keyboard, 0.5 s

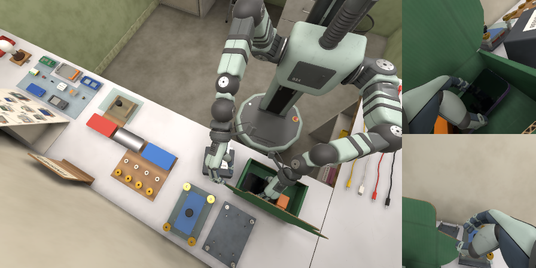R 42 580 69, 38 74 -55, -69 -17 -71, 28, tips 13 19 104, 20 60 105, 5 59 105, -8 34 56. L 198 779 45, -19 98 10, 48 0 88, 65, tips 13 -3 104, 19 -81 106, 5 -81 105, -9 -37 47. Base. Camera 809, -6 94 34, 100 6 0

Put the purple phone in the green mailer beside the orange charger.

L> d1 f14 k5 l9 x15
